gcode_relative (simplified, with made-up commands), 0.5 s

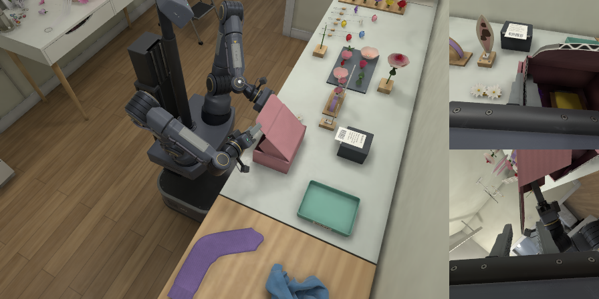R 384 -107 218, 15 98 -13, -65 0 -76, 36. L 430 92 132, 93 2 -36, 4 -100 3, 2. Base. Camera 668 -806 1117, -30 50 -81, 88 46 -4

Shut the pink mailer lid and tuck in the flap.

T1 G91 G1 X4.9 Y25.7 Z-5.8 A-0.1 B-1.1 C0.0 S0.3
T2 G91 G1 X0.0 Y0.0 Z0.0 A-0.3 B0.1 C0.0 S16.3
